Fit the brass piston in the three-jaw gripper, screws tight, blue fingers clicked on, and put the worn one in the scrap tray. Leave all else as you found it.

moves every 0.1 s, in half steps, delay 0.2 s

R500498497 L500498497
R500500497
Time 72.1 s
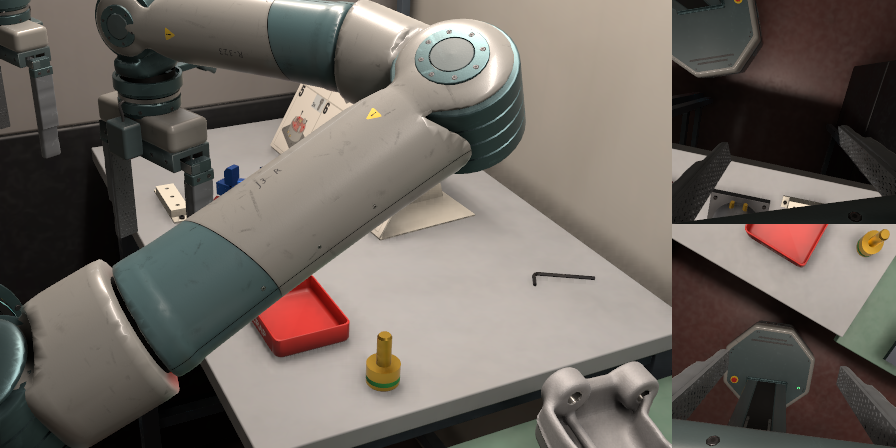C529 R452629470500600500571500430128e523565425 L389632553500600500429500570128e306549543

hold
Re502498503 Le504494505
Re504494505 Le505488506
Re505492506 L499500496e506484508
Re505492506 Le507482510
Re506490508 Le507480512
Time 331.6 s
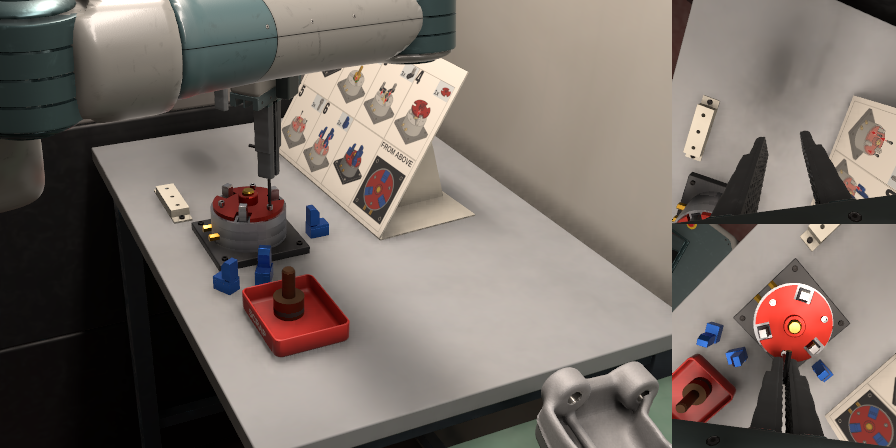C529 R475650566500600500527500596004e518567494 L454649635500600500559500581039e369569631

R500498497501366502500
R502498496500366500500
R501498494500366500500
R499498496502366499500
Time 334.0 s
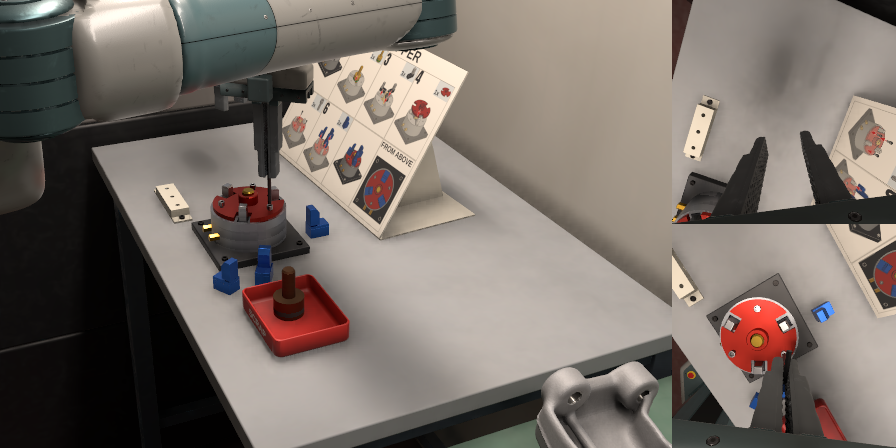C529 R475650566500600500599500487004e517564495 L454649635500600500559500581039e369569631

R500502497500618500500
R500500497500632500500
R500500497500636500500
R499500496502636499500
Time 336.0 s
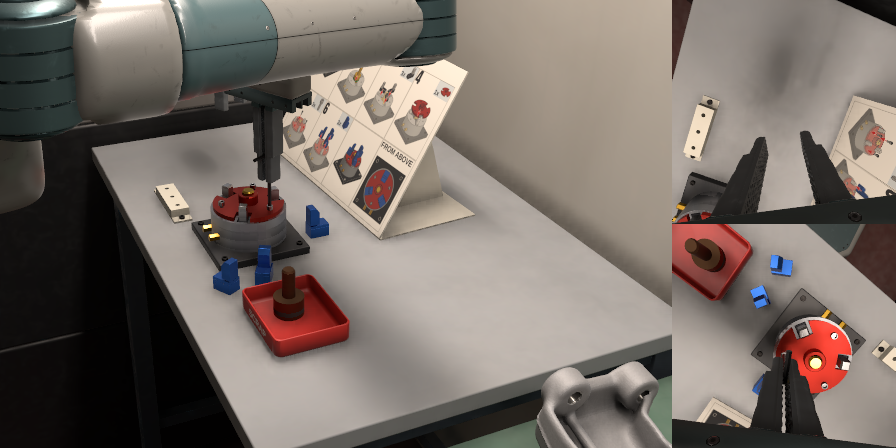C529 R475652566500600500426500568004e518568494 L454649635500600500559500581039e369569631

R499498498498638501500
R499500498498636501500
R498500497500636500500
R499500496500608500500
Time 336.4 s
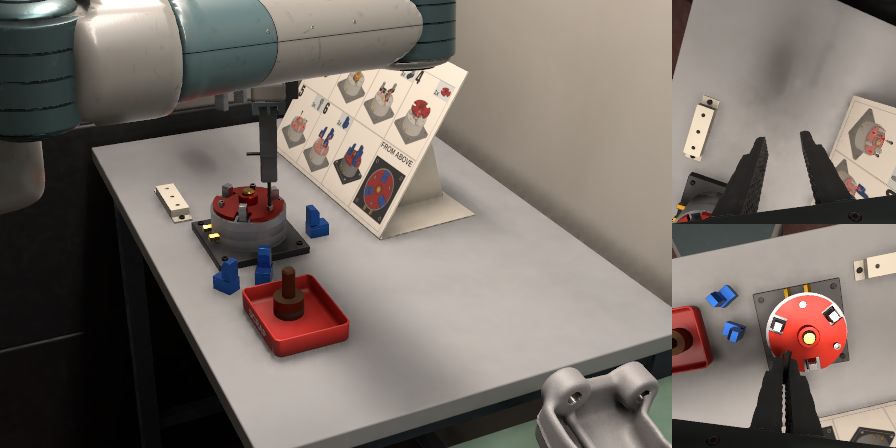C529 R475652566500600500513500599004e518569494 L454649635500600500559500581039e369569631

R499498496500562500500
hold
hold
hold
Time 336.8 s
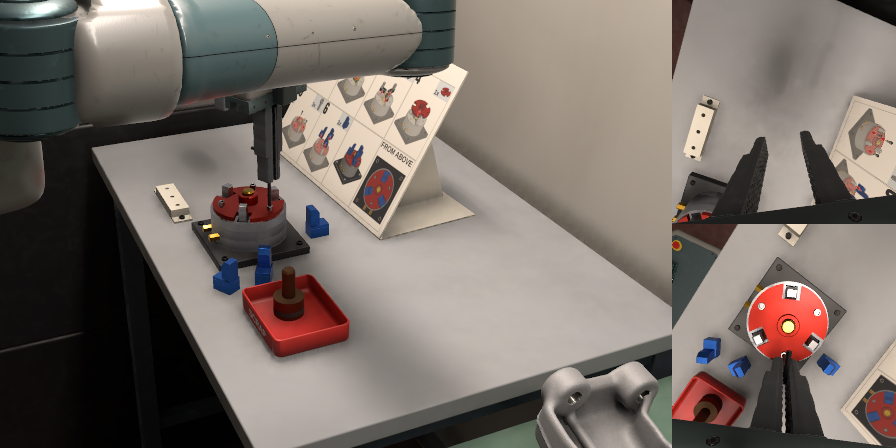C529 R475652566500600500565500576004e518570493 L454649635500600500559500581039e369569631

R498498497500498500500
R498492497500490500500
R498488497500474500500
R499486496500438500500
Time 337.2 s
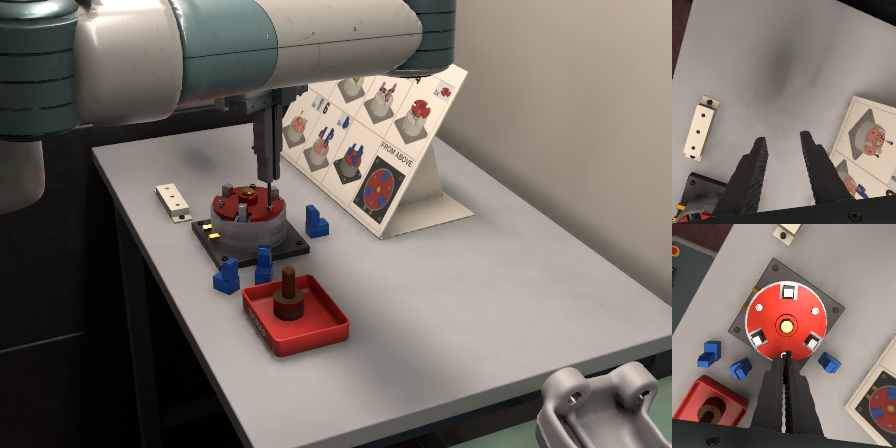C529 R475652566500600500565500576004e518570493 L454649635500600500559500581039e369569631

R499490496500402500500e500484503
R500496497500378500500
R500498497501368502500
R500498497501366502500
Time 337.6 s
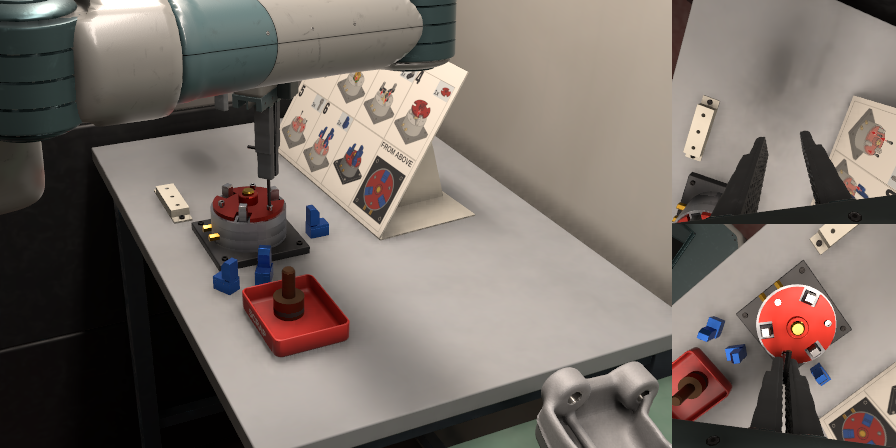C529 R475650566500600500518500598004e518568494 L454649635500600500559500581039e369570631

R500498497501366502500
R500498497502366499500
R500498497502366499500
R500498497502366499500
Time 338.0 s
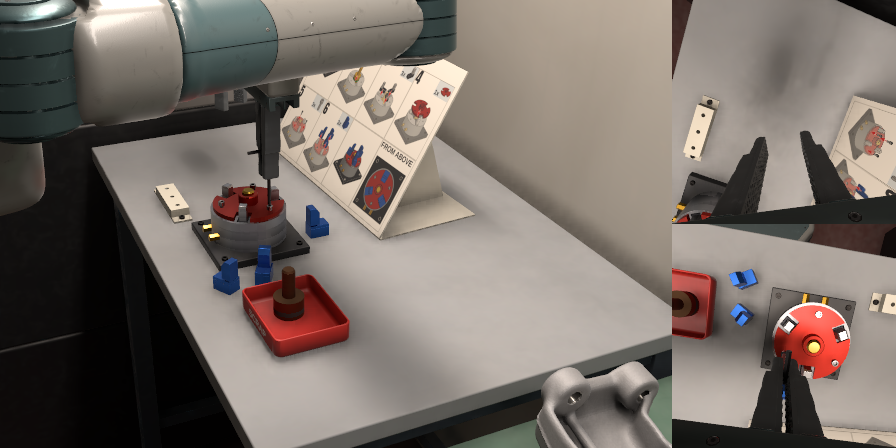C529 R475650566500600500448500586004e518567494 L454649635500600500559500581039e369570631

R500498497500366500500
R499498496500366500500
R500498497500366500500
R500498497501366502500
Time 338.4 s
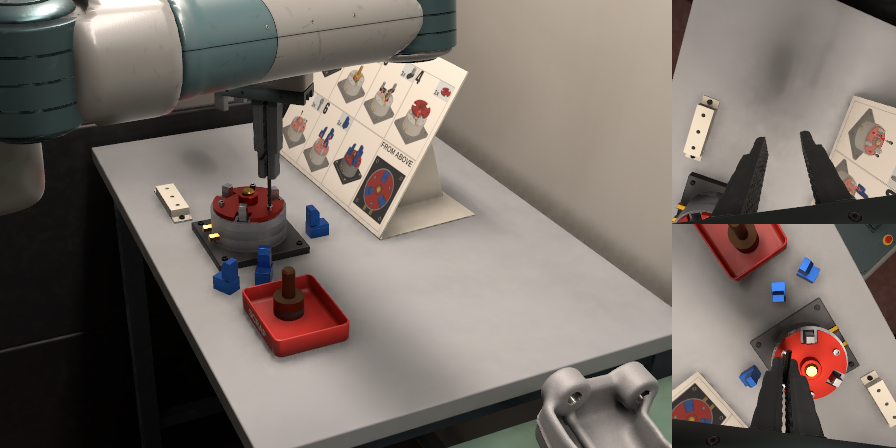C529 R475650566500600500402500520004e518566494 L454649635500600500559500581039e369570631

R500498497500366500500e496494505
R500498497500366500500
R499496498500366500500
R498498497500366500500
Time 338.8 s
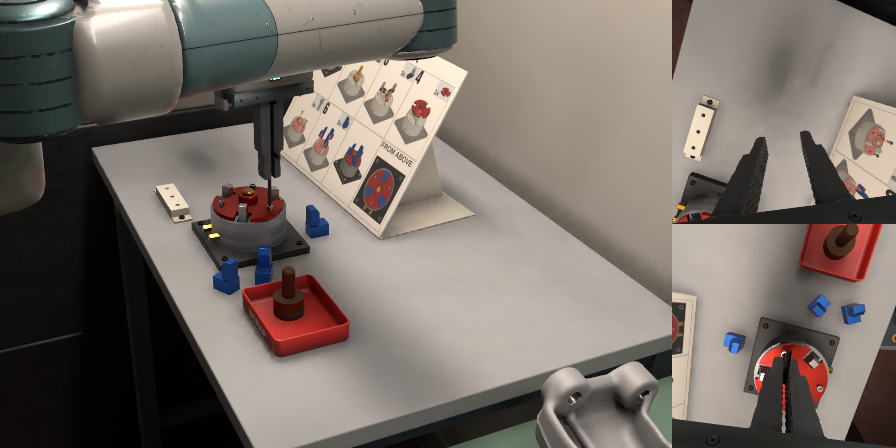C529 R475650566500600500426500433004e518565494 L454649635500600500559500581039e369569631

R499498498500366500500
R500498497500366500500
R500498497500364500500
R498498497500364500500
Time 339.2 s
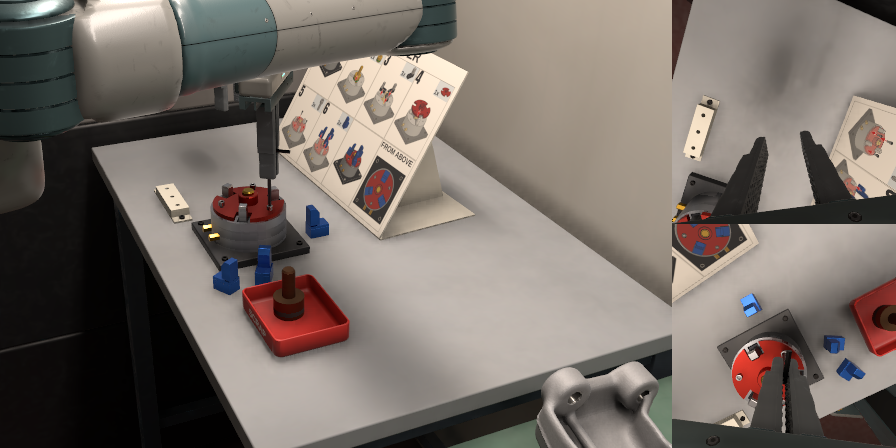C529 R475650566500600500489500401004e518565494 L454649635500600500559500581039e369569631

R498498497500366500500
R498498497500366500500
R499498498500366500500
R499498498500368500500
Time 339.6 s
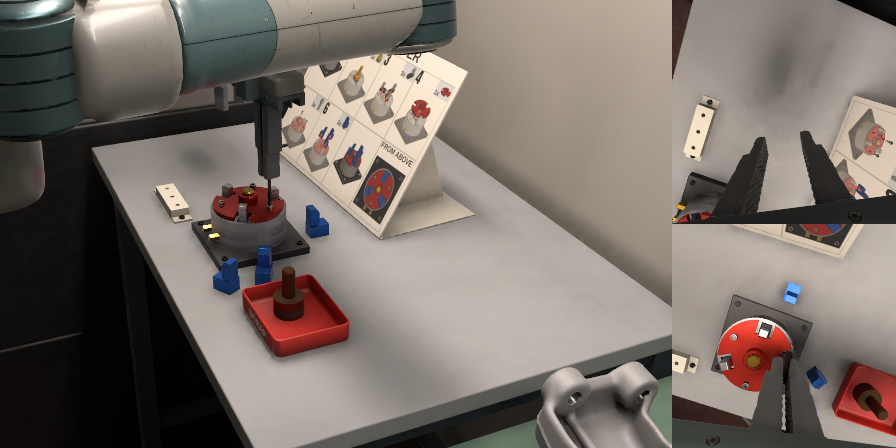C529 R475650566500600500574500432004e518564494 L454649635500600500559500581039e369569631

R500502497500404500500
R499508496
R499508496500520500500e498504501
R499504496500580500500e496502505
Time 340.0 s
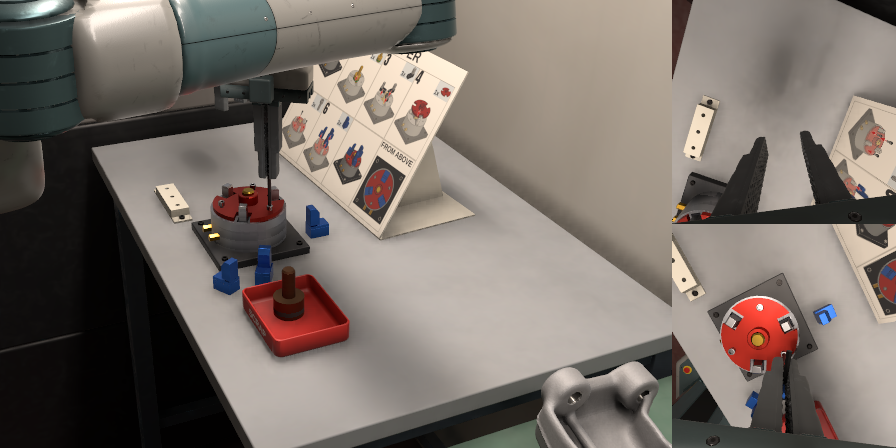C529 R475651566500600500599500488004e517564494 L454649635500600500559500581039e369569631

R500500497500618500500
R500500497500632500500
R500500497500634500500
R500500497500636500500
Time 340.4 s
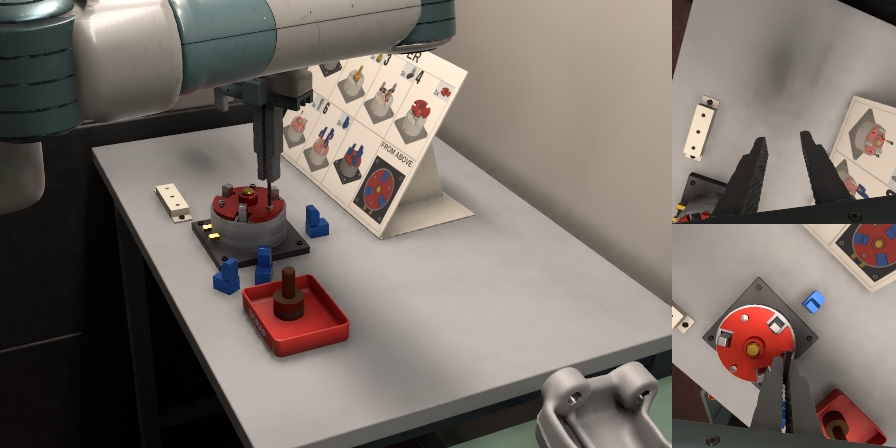C529 R475652566500600500582500443004e517564495 L454649635500600500559500581039e369570631

R499500496502636499500
R499500496502638499500
R499500496500636500500
R500500497500638500500
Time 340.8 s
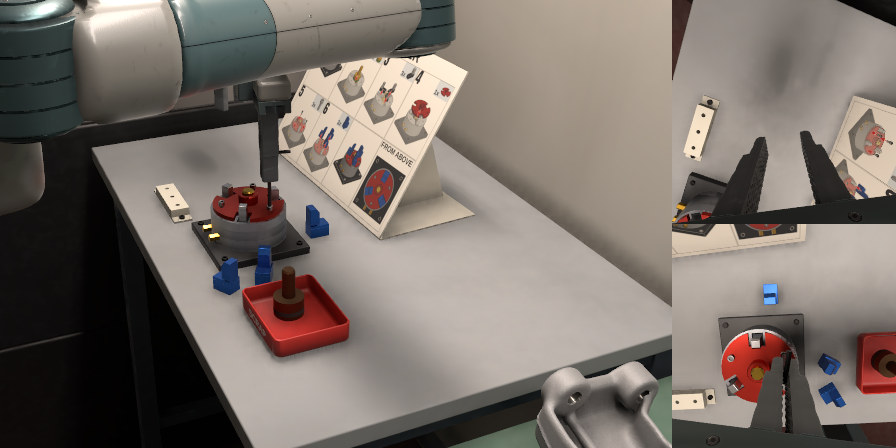C529 R475652566500600500501500400004e518566494 L454649635500600500559500581039e369570631

R499500496500638500500
R499500496500638500500e498508501
R499500496500636500500
R499500496500636500500
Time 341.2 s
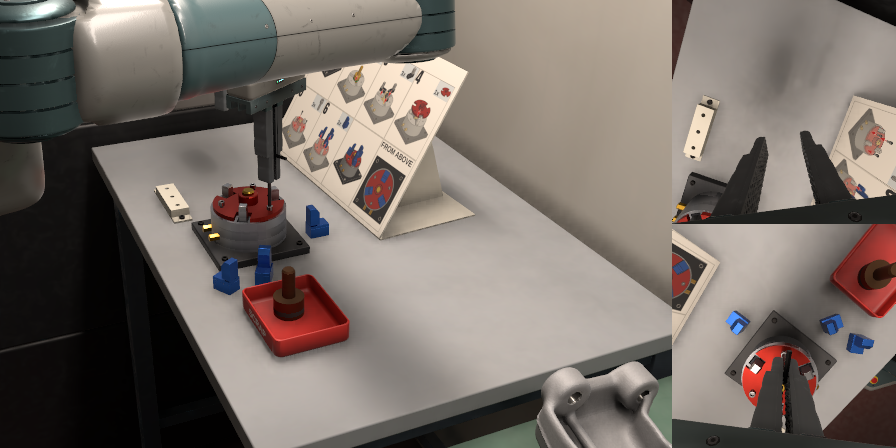C529 R475652566500600500426500433004e518567494 L454649635500600500559500581039e369570631

R499500496500636500500
R499500496500636500500
R499500496500638500500e498508501
R498500497500638500500
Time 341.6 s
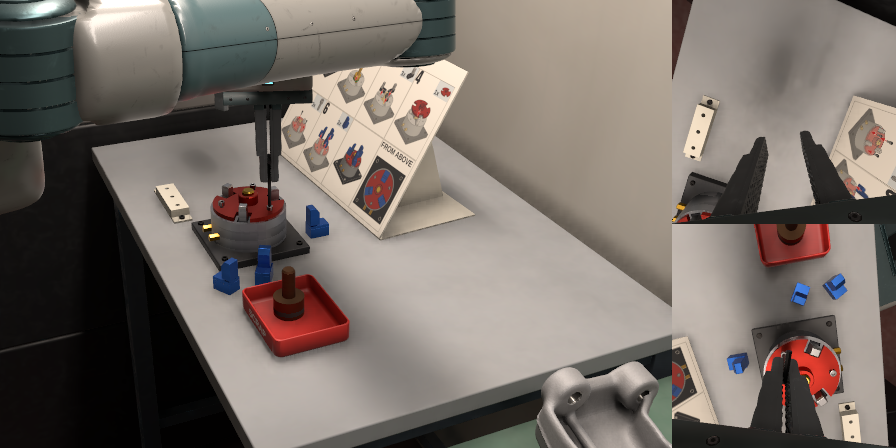C529 R475652566500600500400500500004e518568494 L454649635500600500559500581039e369569631

R498500497500636500500
R498500497500636500500
R498500497500636500500
R499500498500638500500
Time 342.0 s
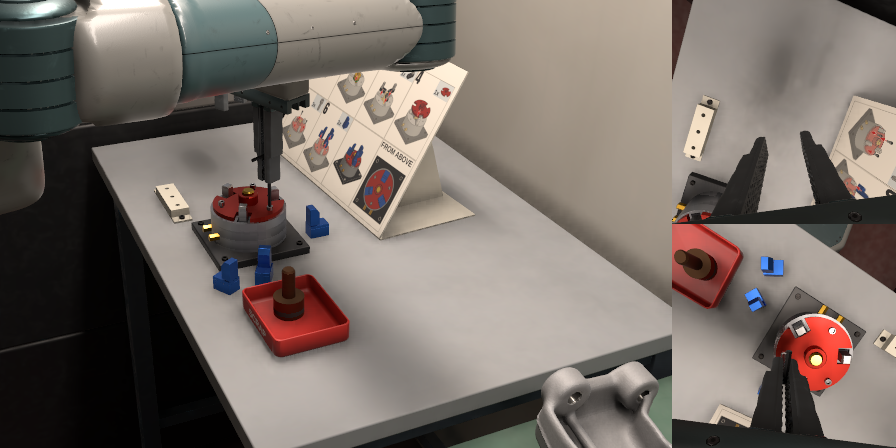C529 R475652566500600500442500582004e518569493 L454649635500600500559500581039e369569631

R499500498498638501500e497510502
R499500498500638500500
R499500498500636500500
R498498497500606500500
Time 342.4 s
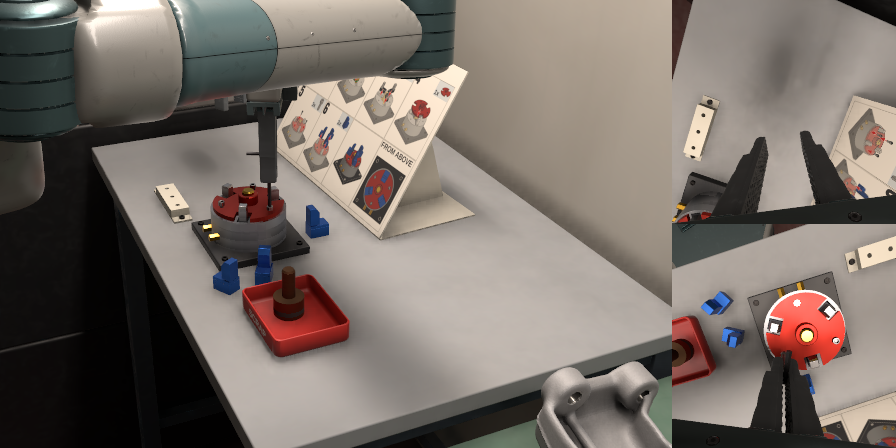C529 R475652566500600500513500599004e518571493 L454649635500600500559500581039e369569631

R499498496500562500500
hold
hold
hold
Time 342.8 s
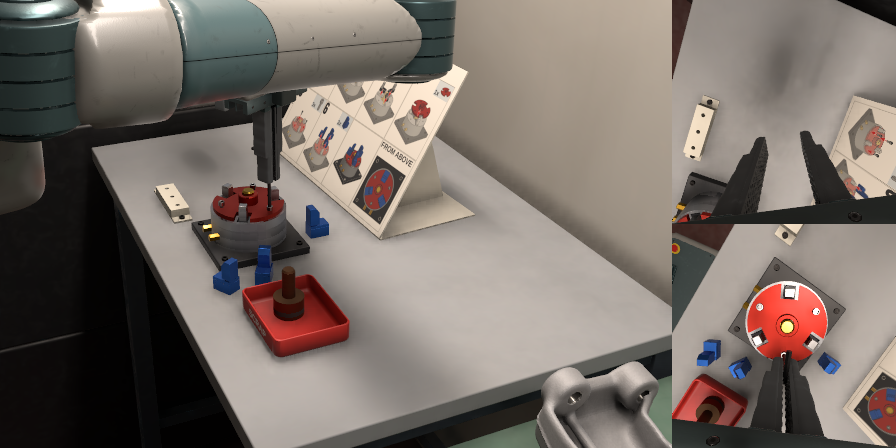C529 R475652566500600500566500576004e518572493 L454649635500600500559500581039e369569631

R500498497500498500500
R500492497500490500500
R500488497500474500500
R499486496500436500500
R498490497500400500500
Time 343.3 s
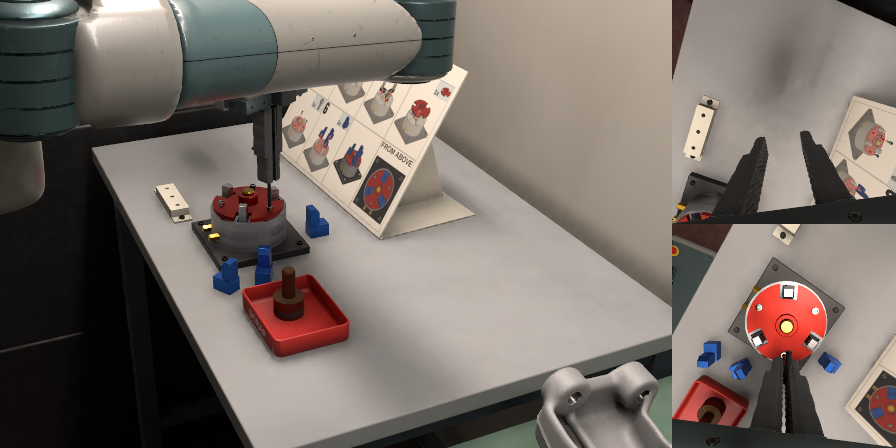C529 R475652566500600500563500578004e518572493 L454649635500600500559500581039e369569631

R498496497500376500500
R499498498501370502500
R500498497501368502500
R500498497501366502500
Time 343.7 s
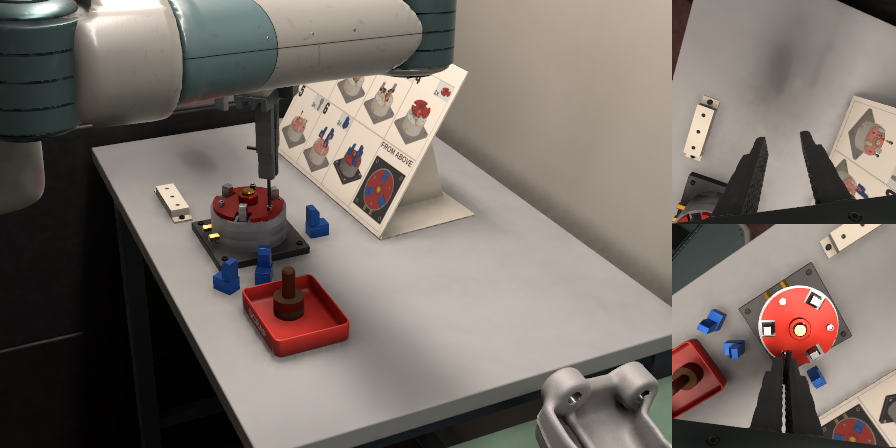C529 R475650566500600500518500598004e518570493 L454649635500600500559500581039e369569631

R500498497500366500500
R500498497502366499500
R500498497502366499500
R499498496501366502500
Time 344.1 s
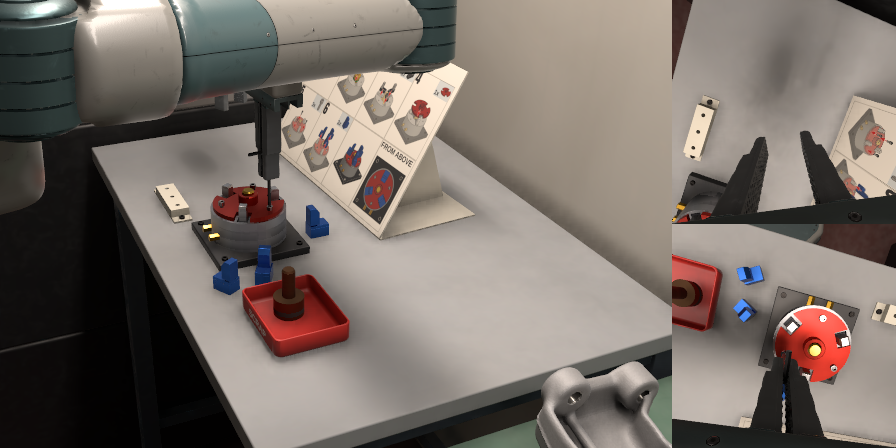C529 R475650566500600500432500573004e518569494 L454649635500600500559500581039e369569631

R499498496500366500500e498490504
R500498497500366500500
R500498497500366500500
R499496498500366500500
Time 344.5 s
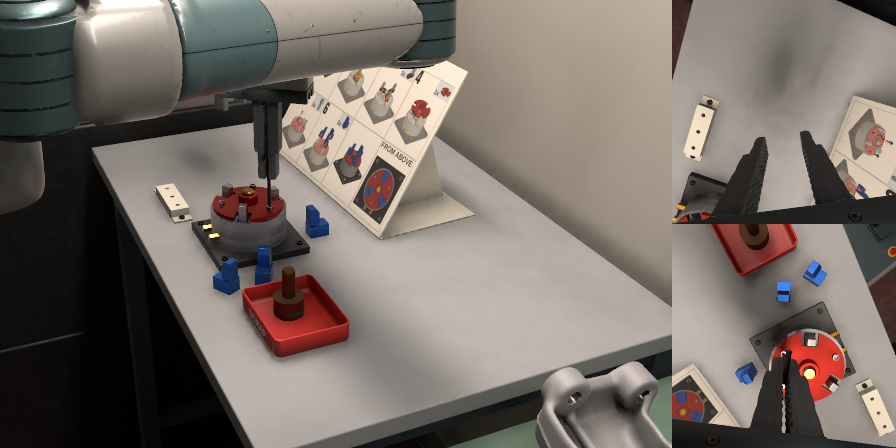C529 R475650566500600500400500510004e518568493 L454649635500600500559500581039e369569631

R500496497501366502500
R500498497500364500500
R500498497500366500500
R498498497500366500500
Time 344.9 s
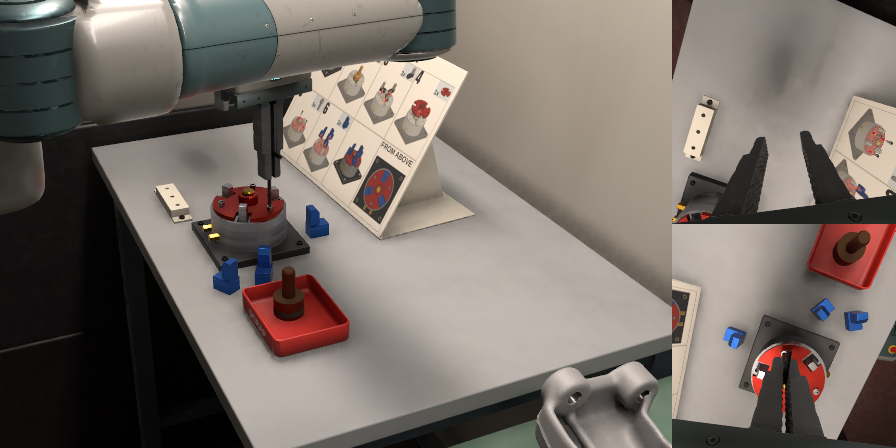C529 R475650566500600500433500426004e518566494 L454649635500600500559500581039e369570631

R498498497500366500500
R500498497500366500500
R500498497500366500500
R500498497500366500500
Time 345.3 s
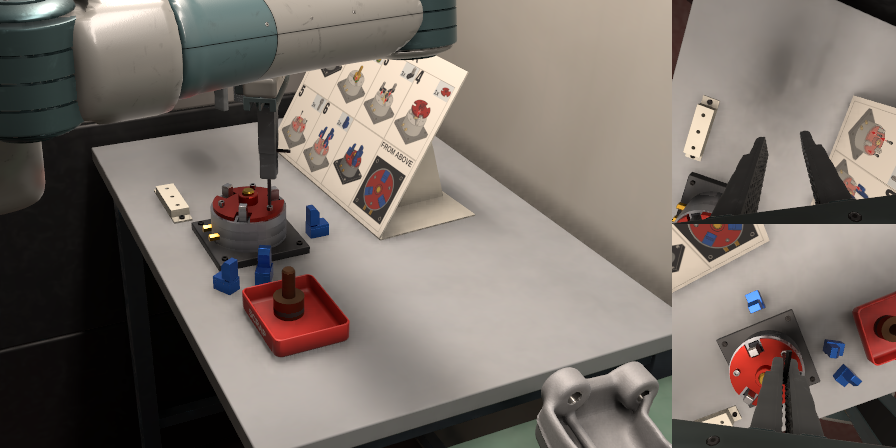C529 R475650566500600500499500400004e518566494 L454649635500600500559500581039e369570631

R498498497500364500500
R498498497500364500500e496490505
R498498497500368500500
R499502498500404500500
